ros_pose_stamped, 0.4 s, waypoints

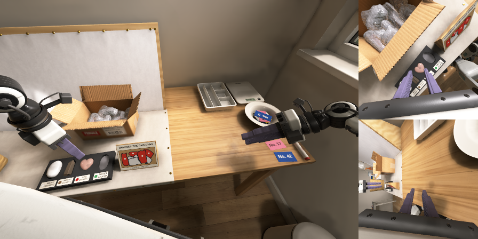R 499 -161 89, -9 76 -64, 8 -63 -77, 26. L 273 434 105, 3 3 -100, -31 -95 -3, 40. Base. Head 15 48. Camera 146 20 529, 65 17 -74, 26 -97 0
right_pose: {position: {x: 0.4994, y: -0.1611, z: 0.0890}, orientation: {x: -0.904, y: -0.055, z: 0.025, w: 0.424}}
right_gripper: {position: 0.0263}
left_pose: {position: {x: 0.2733, y: 0.4335, z: 0.1051}, orientation: {x: -0.987, y: 0.159, z: -0.012, w: 0.015}}
left_gripper: {position: 0.0395}
base: {forward: 0.0000, left: 0.0000, turn_left: 0.000}
head: {pan: 0.261, tilt: 0.837}

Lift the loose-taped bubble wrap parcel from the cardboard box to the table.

right_pose: {position: {x: 0.4993, y: -0.1610, z: 0.0891}, orientation: {x: -0.904, y: -0.055, z: 0.025, w: 0.424}}
left_pose: {position: {x: 0.3012, y: 0.4349, z: 0.1870}, orientation: {x: -0.943, y: 0.327, z: -0.036, w: 0.053}}
base: {forward: 0.0000, left: 0.0001, turn_left: 0.000}
